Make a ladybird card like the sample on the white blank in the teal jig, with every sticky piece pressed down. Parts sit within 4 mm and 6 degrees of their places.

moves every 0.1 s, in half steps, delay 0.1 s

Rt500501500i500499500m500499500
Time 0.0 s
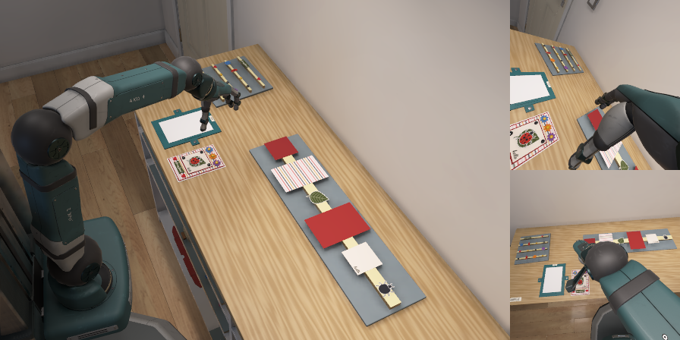C547 R480721502499600501563500578096t515488623i521606624m504606625e411653408

R482504511500496500500t500512501i500488501m500488500
R458512529500488500500t500511501i500487501
R434520546500482500500t500514501i500487501m500488500
R420526554500478500500t500513500i500488500m500488500
R412528557500476500500t500512500i500489500m500488500
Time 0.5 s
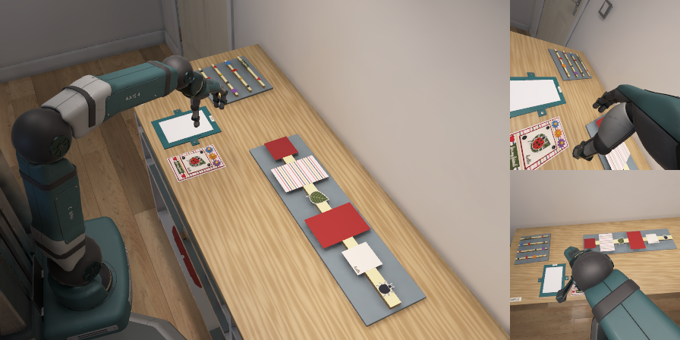C547 R468724510499600500553500585071t515504625i521589626m504591625e411653410

R410526557500476500500t500510500i500491500m500488500
R407526554500476500500i500499500m500499500
R405528553500476500500t501516498i500492499m500496499
R402528549501478502500t500502500i500497500m500498500
R401526545502478501500t501510499i500490499m500492499
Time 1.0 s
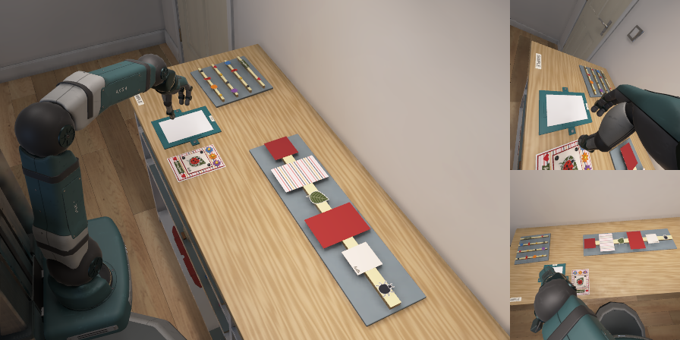C547 R445732524500600500534500594043t516520624i521577625m504581625e410654415

R400526542502478499500t499494500i500502500m500499500
R397526538500476500500t500495500
R395526533500478500500
R394526529501478502500
R394524522501478502500
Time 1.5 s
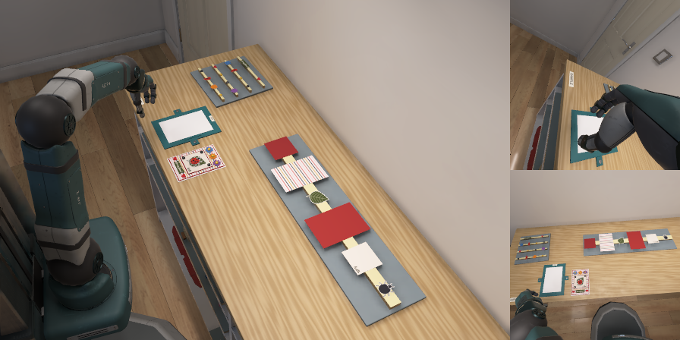C547 R419739533500600500513500599049t515515624i521579625m504580625e408655422

R393526519500478500500
R391526513500478500500
R390526507500478500500
R391524505501478502500
R392524500501478502500
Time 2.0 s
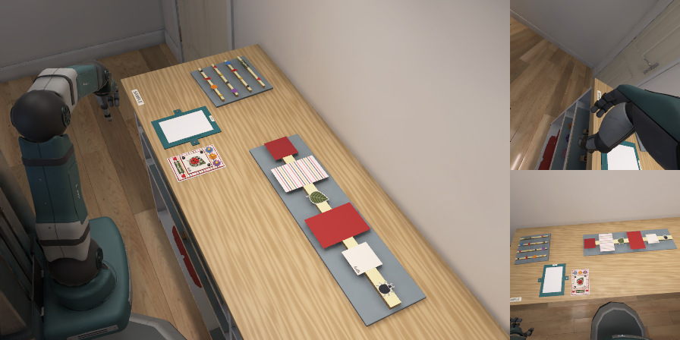C547 R391745536500600500493500600049t515515624i521579625m504580625e403657427

R393524498501478502500
R392524494501478502500
R393524491501480502500
R398522492501480502500
R406520492500482500500
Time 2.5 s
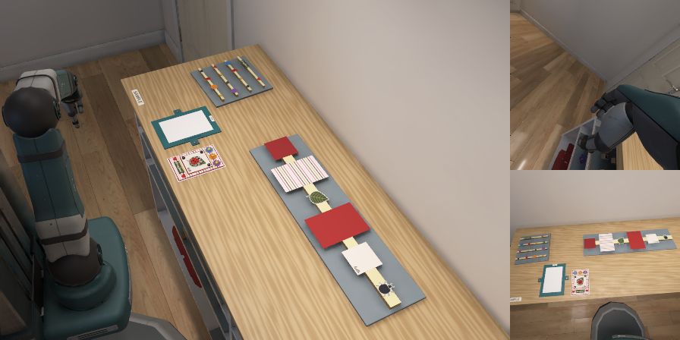C547 R364752535500600500473500596049t515515624i521579625m504580625e396659432

R422518491500484500500
R448512492
R474504497501496502500
hold
hold
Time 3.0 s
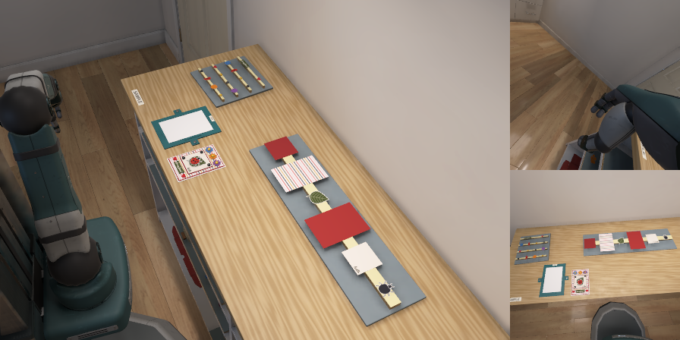C547 R353755534500600500466500594049t515515624i521579625m504580625e393661435

hold
B496500496
B484500487
B469501474
R498500499 B456502462
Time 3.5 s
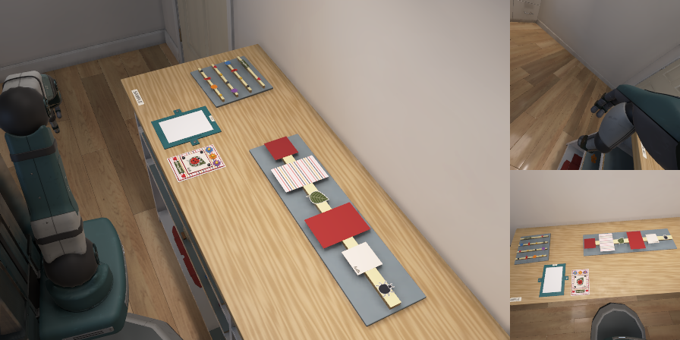C547 R352755534500600500470500595049t515515624i521579625m504580625e388661433

R502500499 B446502454
B441502452
R500500500500500500500 B441503451
B447502454
B457502464
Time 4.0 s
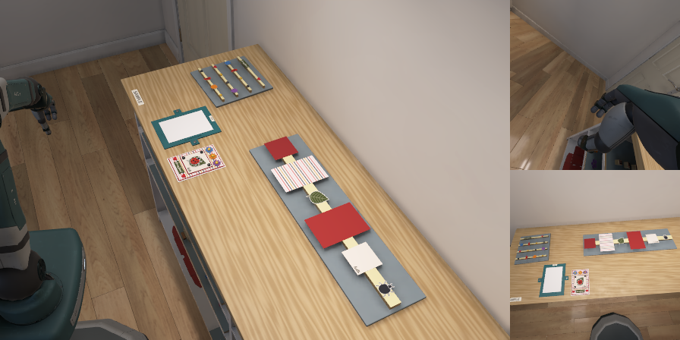C547 R348755532500600500487500599049t515515624i521579625m504580625e366661427

B469501474
R500498500 B484501487
R500498500 B499500493
B510500486
R502500499 B518500471
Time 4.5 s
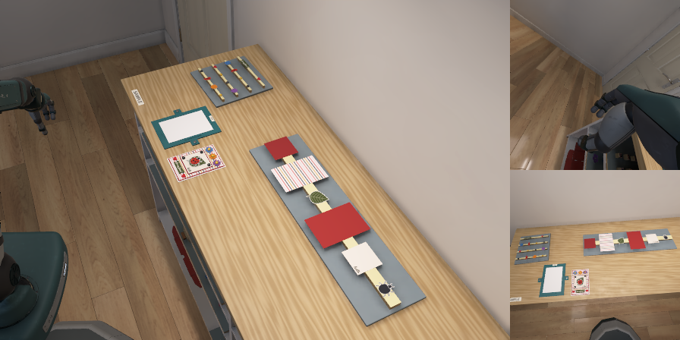C547 R350755532500600500493500600049t515515624i521579625m504580625e361661426

R502500499 B525499456
R504500499 B531499443
B537498435
B541498429
B543497424
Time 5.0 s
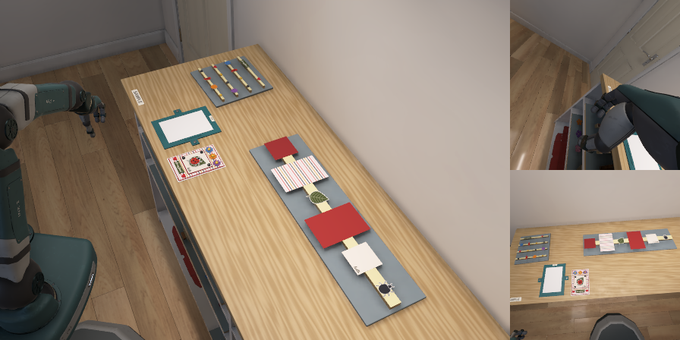C547 R396755527500600500514500599049t515515624i521579625m504580625e385660421

B544497423
B544497424
B542497428
B537497434
B532498444
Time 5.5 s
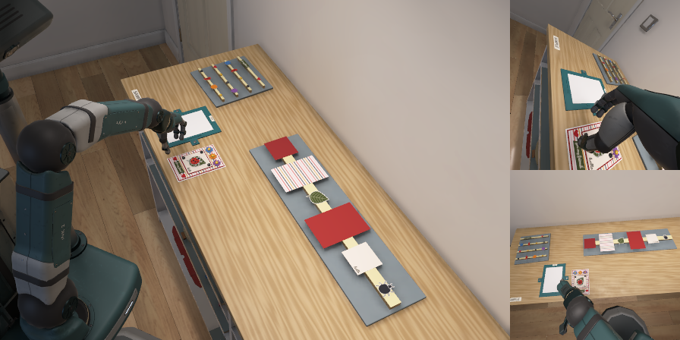C547 R454755506500600500540500592049t515515624i521579625m504580625e415660407

B526498456
B520499468
R500500500 B512499482
hold
R497500503
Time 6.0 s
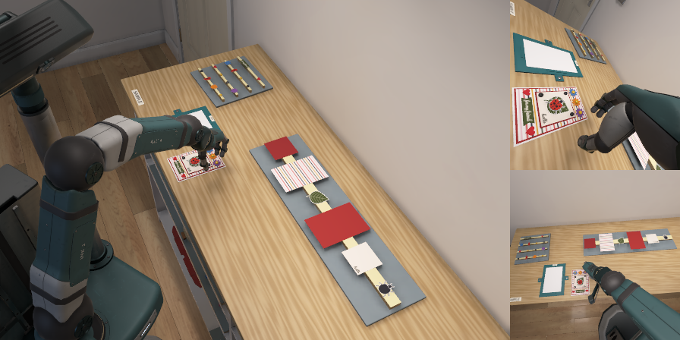C547 R474755494500600500549500587049t515515624i521579625m504580625e425661399

R498500501
hold
hold
hold
R526496482505506496500t500510500i500491500m500491500
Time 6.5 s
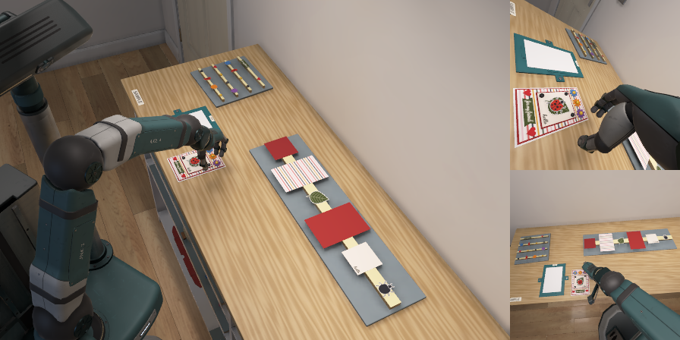C547 R474755495500600500549500587049t515515624i521579625m504580625e425661400

R553492462510512493500t500513500i500488500m500489500
R572490446512518492500i500488500m500488500
R579488442514520490500t500501500i500499500m500499500
R582488439514520490500t501510497i500493498m500497499
R583488434513520488500t500502500i500497500m500496500
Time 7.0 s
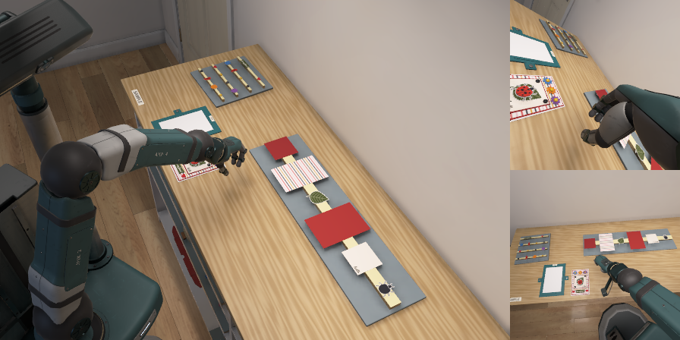C547 R492752482508599511561486578027t516526624i521568625m504569625e426658392

R582490430513520488500m500496501
R579488429513520486500t499499502m500497501
R579488427513520486500t500508498i500495498m500498499
R576490426513522486500t500501500i500499500m500499500
R573490422513522486500t500499500i500501500
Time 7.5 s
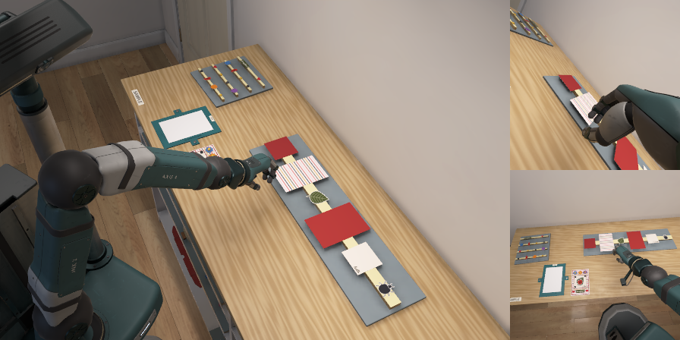C547 R513749465523595520572470562014t516533623i521562624m504564625e428657386

R571488421510520485500i500503501
R568490420510520485500
R566490418510520485500
R562490420508520485500
R559490423506518486500
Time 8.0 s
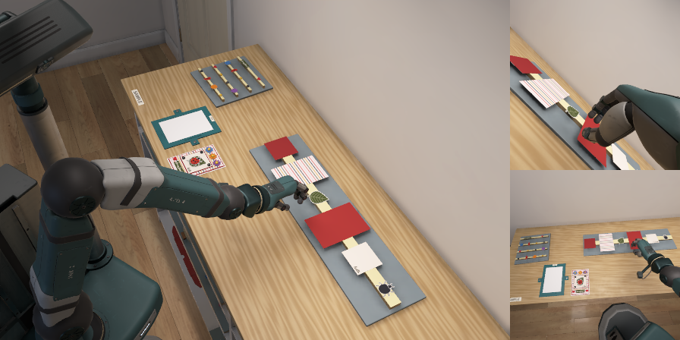C547 R531746445539589523577454544020t515529624i521564625m504564626e431657382

R549494434504516486500
R539494447505512488500
R522496467
hold
R501500496500500500500
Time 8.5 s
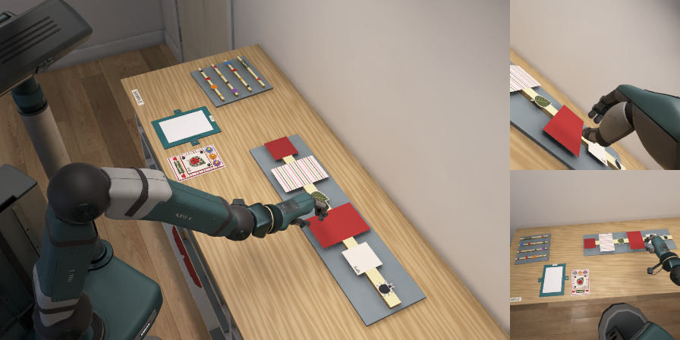C547 R539744434548585522577447536020t515529624i521564625m504564626e433657380

hold
R502504499501500498500
R501522504505500490500
R500542508509498481500
R499552511511498474500
R499552511513498473500
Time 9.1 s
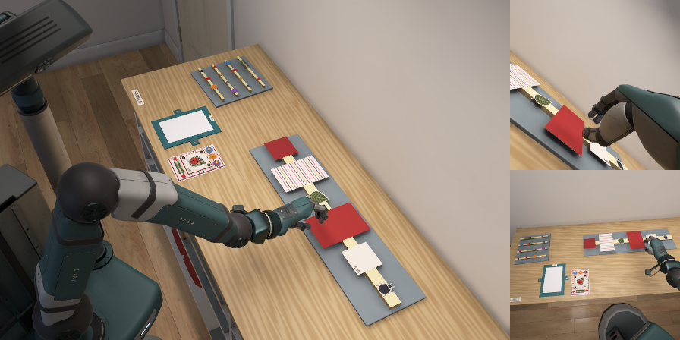C547 R540750435556579526571438534020t515529624i521564625m504564626e441661384

R500550508509498481500
R506546507505500490500
R510538507503500495500
R517526510
R520514511
